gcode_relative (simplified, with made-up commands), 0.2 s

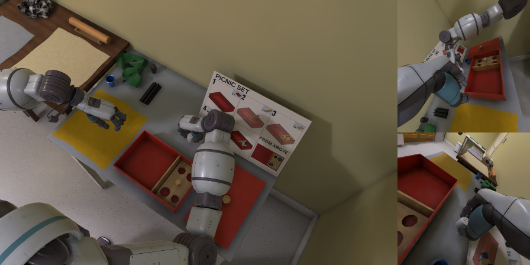R 646 -173 69, 1 0 -100, 5 100 0, 24, tips 22 36 152, 30 81 154, 6 80 154. L 461 60 222, 4 -8 -100, -49 87 -9, 20, tips 22 -37 153, 30 -78 154, 6 -78 155. Base. Camera 162 -506 1287, 38 23 -90, 54 -84 1

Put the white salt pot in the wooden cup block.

T1 G91 G1 X-7.2 Y-2.4 Z39.4 A-0.2 B0.3 C-1.0 S9.0
T2 G91 G1 X0.0 Y0.0 Z0.0 A0.0 B0.0 C0.0 S20.4
